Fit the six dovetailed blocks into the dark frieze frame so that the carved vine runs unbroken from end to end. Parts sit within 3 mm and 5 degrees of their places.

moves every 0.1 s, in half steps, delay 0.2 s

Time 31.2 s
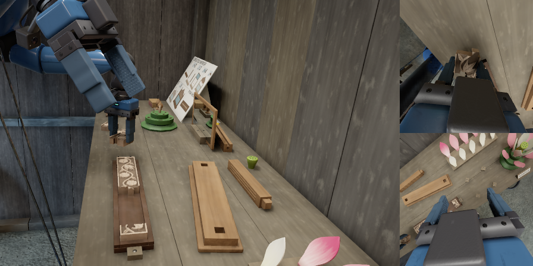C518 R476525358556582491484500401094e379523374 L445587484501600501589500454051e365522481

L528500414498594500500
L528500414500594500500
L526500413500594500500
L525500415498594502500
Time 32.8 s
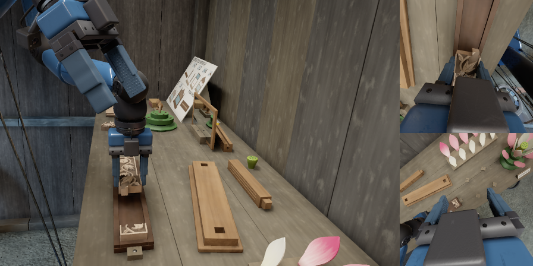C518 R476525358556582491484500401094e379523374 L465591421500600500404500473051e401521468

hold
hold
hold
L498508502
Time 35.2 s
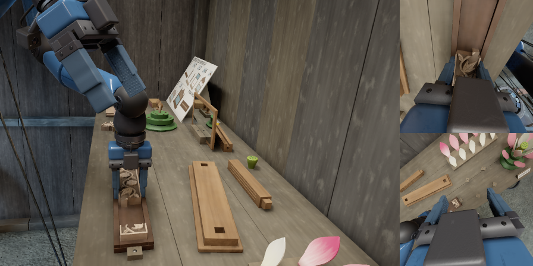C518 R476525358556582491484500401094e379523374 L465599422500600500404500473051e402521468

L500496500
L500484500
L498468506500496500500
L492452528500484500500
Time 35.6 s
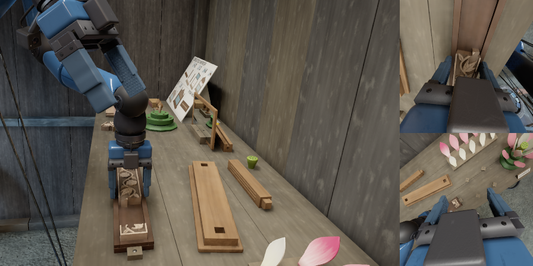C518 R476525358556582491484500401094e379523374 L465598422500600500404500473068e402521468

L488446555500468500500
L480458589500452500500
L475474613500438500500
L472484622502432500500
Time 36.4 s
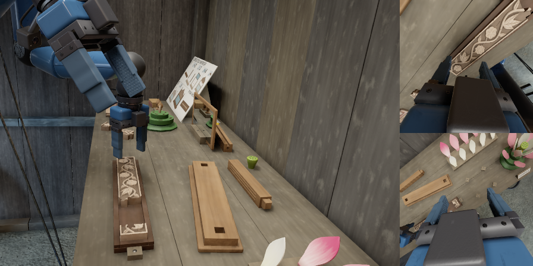C518 R476525358556582491484500401094e379523374 L457585457501600499442500418068e382524482

L468500624502432502500
L466500624502432500500
L464500624502432500500
L462502622502432500500
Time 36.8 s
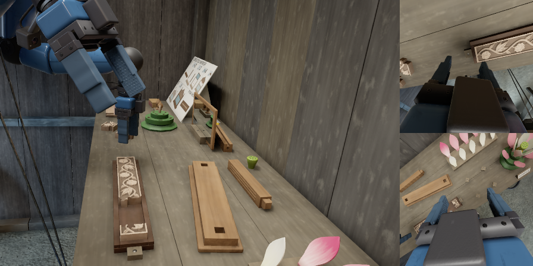C518 R476525358556582491484500401094e379523374 L450584483500600499490499401068e371523481

L460502622502432500500
L456504621502430502500
L454504619502432502500
L450506617502432500500
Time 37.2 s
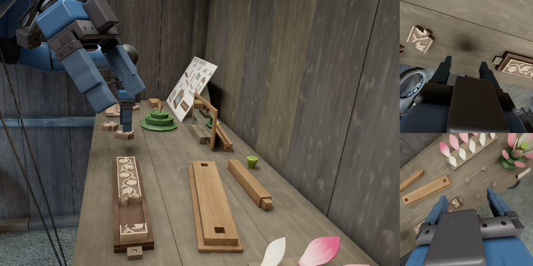C518 R476525358556582491484500401094e379523374 L441584510501600499540499408068e369522475

L444506617502432500500
L439508614502432502500
L435510610502432502500
L438514600502438502500
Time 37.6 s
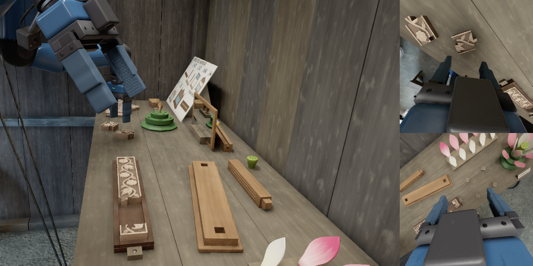C518 R476525358556582491484500401094e379523374 L430585535501600499580499440068e376523474

L444518587502446502500
L460522564502462502500
L476524539502476500500
L489520517502488500500
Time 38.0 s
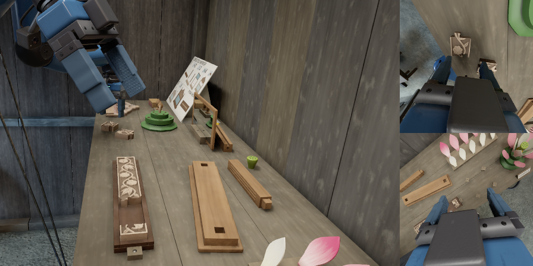C518 R476525358556582491484500401094e379523374 L417589554500600499598499479068e384524481

L498512506
L500508500
hold
hold
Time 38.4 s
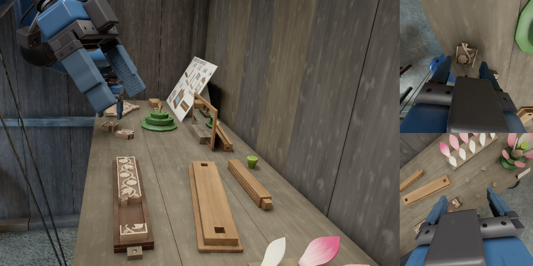C518 R476525358556582491484500401094e379523374 L415592558500600500599500486068e385523484

hold
L500512502
L498526502
L498536502
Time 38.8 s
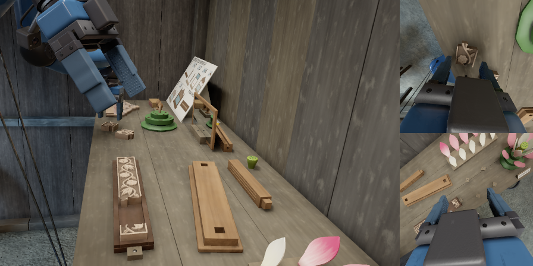C518 R476525358556582491484500401094e379523374 L415593558500600500599500486068e385523484

L498538500
L500528500
L500514500500500500460
L500504500500500500460
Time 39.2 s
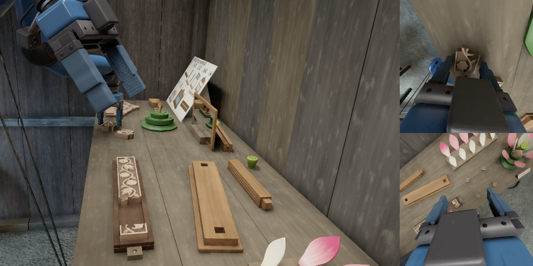C518 R476525358556582491484500401094e379523374 L415601558500600500599500486068e385523486

L500500500500500500460
hold
L500500500500500500460
L500500500500500500490
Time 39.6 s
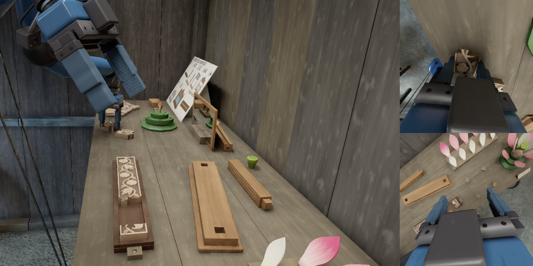C518 R476525358556582491484500401094e379523374 L415602558500600500599500486051e386523486

L500498500500500500490
L500484500500500500490
L502466498
L511444483500510500500
L524430461500522500500
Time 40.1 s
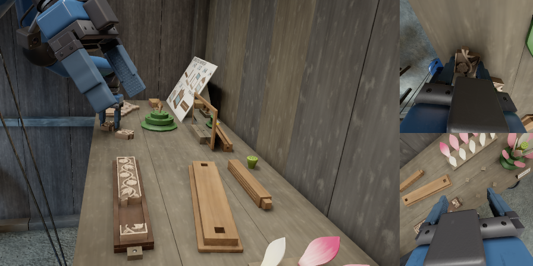C518 R476525358556582491484500401094e379523374 L415601558500600500599500486051e385523486

L542442433500538500500
L558462409500552500500
L565478398500560500500
L563488392498564500500
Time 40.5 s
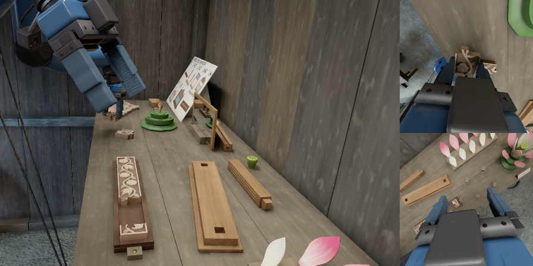C518 R476525358556582491484500401094e379523374 L420588550500600500596500471051e383523479

L557494387498564500500
L553496387498562500500
L549498385498562498500
L546500381498562498500
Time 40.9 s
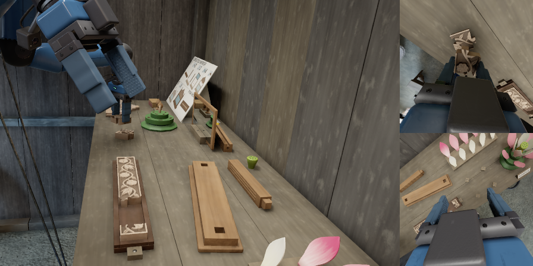C518 R476525358556582491484500401094e379523374 L434585527499600501572501431051e375523473

L542500380498562500500
L540500378498562500500
L538500378498562500500
L536502378498562500500
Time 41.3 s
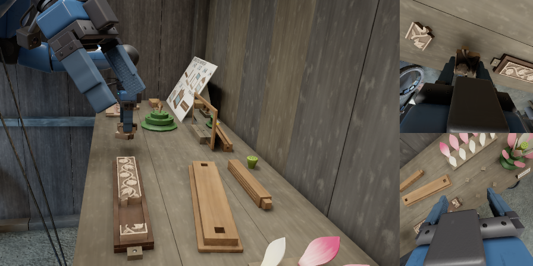C518 R476525358556582491484500401094e379523374 L444584502500600501534501406051e368522476

L534502378498562500500
L530502376498562500500
L530502376498562500500
L530504376498562502500
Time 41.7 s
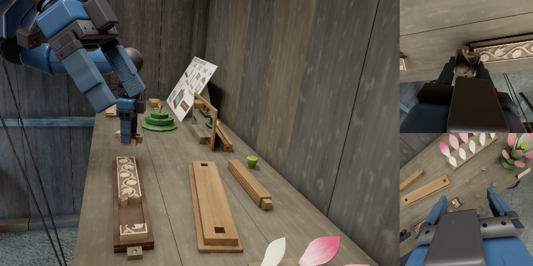C518 R476525358556582491484500401094e379523374 L452584476500600501488501401051e373523482

L530506376498562502500
L530506376498562500500
L528506376498562500500
L528506376498562500500
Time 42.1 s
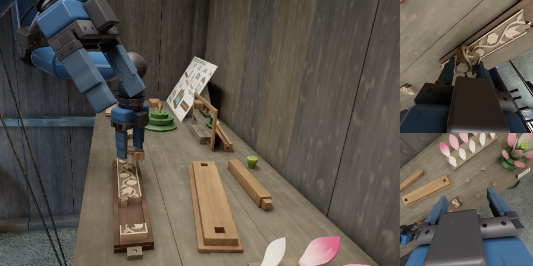C518 R476525358556582491484500401094e379523374 L459585449500600501445501417051e386523480

L526508379498560500500
L523512389500554500500
L520516413500544500500
L514516441498530500500
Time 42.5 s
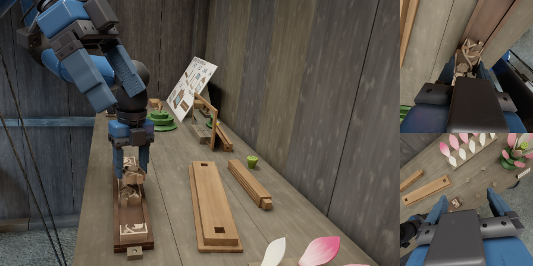C518 R476525358556582491484500401094e379523374 L465587423500600500414500450051e400521469

L506516468498516500500
L503514488498508500500
L500508498
L500504500
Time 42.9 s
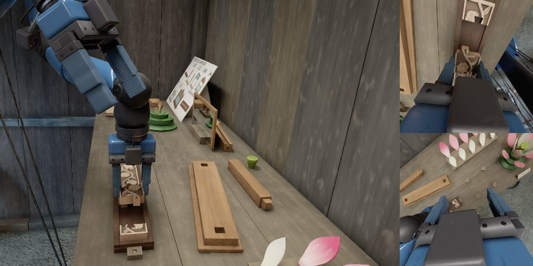C518 R476525358556582491484500401094e379523374 L468591409500600500404500471051e409517460

hold
hold
L500500498
hold
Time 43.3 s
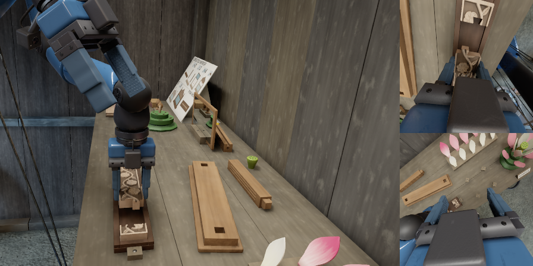C518 R476525358556582491484500401094e379523374 L468592408500600500404500473051e409517460

hold
hold
L500500504
L500504506
L498510504
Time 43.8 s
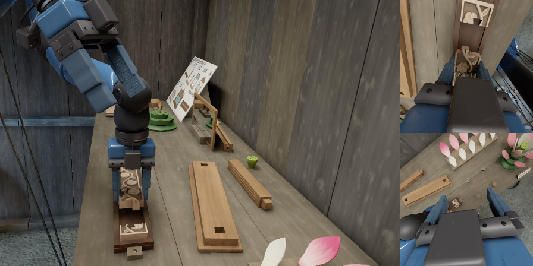C518 R476525358556582491484500401094e379523374 L468592408500600500404500473051e409517459

L498518502
L500522500
L500522500
L500520500
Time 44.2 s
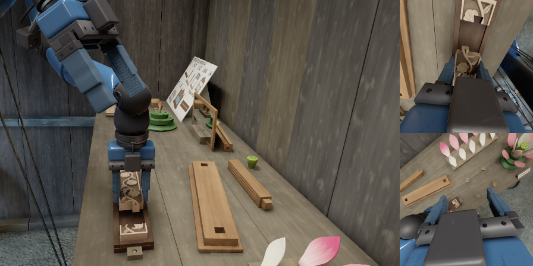C518 R476525358556582491484500401094e379523374 L468595409500600500404500473051e409517460

L500516500
L500508500
L500502500
hold
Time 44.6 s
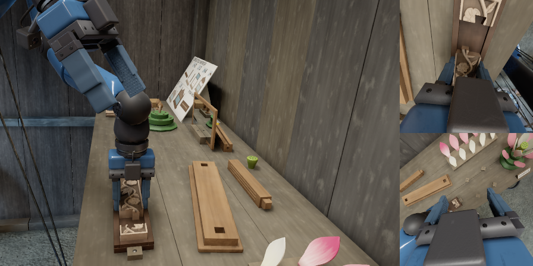C518 R476525358556582491484500401094e379523374 L468599409500600500404500473051e410517459

hold
L500502502500500500517
hold
hold
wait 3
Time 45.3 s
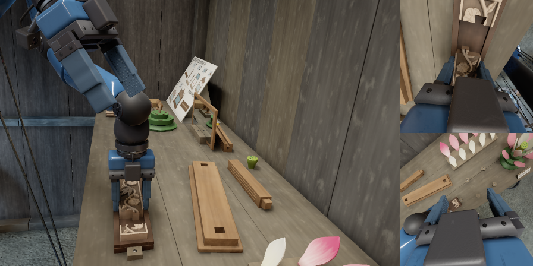C518 R476525358556582491484500401094e379523374 L468599409500600500404500473062e410517459

L498490500
L498476500
L495458512500496500500
L492444538500492500500
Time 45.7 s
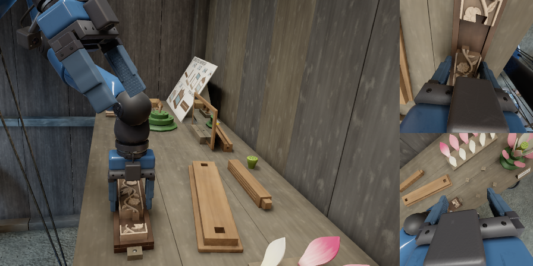C518 R476525358556582491484500401094e379523374 L468599409500600500404500473068e410517459

L484450569500484500500
L476472601500476500500
L468490620502472500500
L468498626502470500500
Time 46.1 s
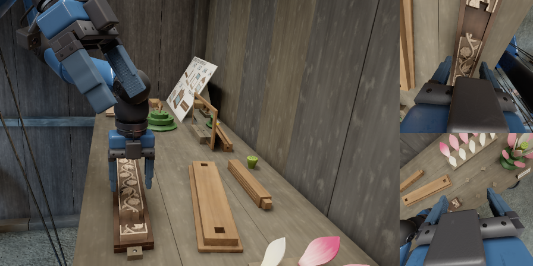C518 R476525358556582491484500401094e379523374 L466588417500600500406500466068e403520466

L468500626500470500500
L468500626500470500500
L468500626502470500500
L468502624502470500500
